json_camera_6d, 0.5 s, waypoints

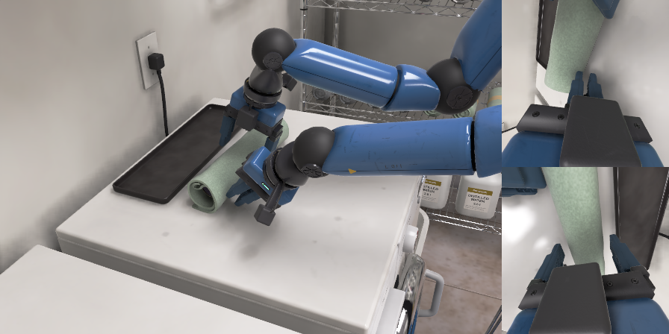R -11 -35 996, -23 73 64, -85 -47 24, 84. L -23 50 915, -55 32 77, 70 68 21, 12. Base. Camera 560, -5 -84 -54
{"right": {"position": [-0.011, -0.035, 0.996], "rotation": [-0.483, 0.489, -0.727, -0.846, -0.475, 0.243], "gripper": 0.084}, "left": {"position": [-0.023, 0.050, 0.915], "rotation": [0.456, -0.656, 0.601, 0.701, 0.681, 0.212], "gripper": 0.012}, "base": [0.000, 0.000, 0.000]}

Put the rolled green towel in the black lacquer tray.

{"right": {"position": [-0.015, -0.019, 1.010], "rotation": [-0.484, 0.487, -0.727, -0.846, -0.473, 0.247], "gripper": 0.080}, "left": {"position": [-0.023, 0.050, 0.914], "rotation": [0.457, -0.657, 0.600, 0.701, 0.681, 0.212], "gripper": 0.012}, "base": [0.000, 0.000, 0.000]}
